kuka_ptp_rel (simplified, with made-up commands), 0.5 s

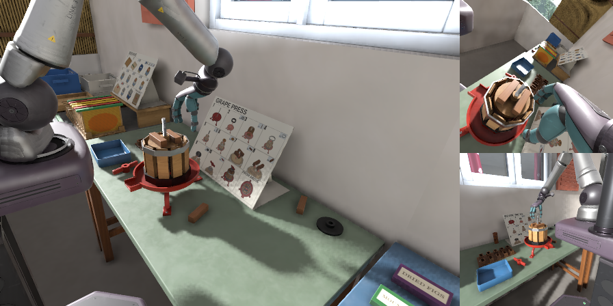R joints 22 31 16 102 33 64 -122, 451 50 258, -5 4 -100, -11 99 5, 66, tips 15 6 125, 23 88 126, 6 87 125, -10 40 66, -21 39 59. Torso joints 739. Base. Camera 64 -661 569, 56 69 -46, 79 -61 5

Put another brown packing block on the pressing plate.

PTP_REL {A1 7.67, A2 14.30, A3 -2.93, A4 -10.21, A5 -10.08, A6 11.78, A7 -13.72}
GRIP(35.4)
SET_thumb({thumb_x 0.1, thumb_y 15.6, thumb_z 0.2})
SET_index({index_x 0.0, index_y -14.0, index_z 0.1})
SET_middle({middle_x 0.0, middle_y -13.4, middle_z 0.1})
SET_ring({ring_x 0.0, ring_y 0.1, ring_z 0.9})
SET_torso({t1 1.3})
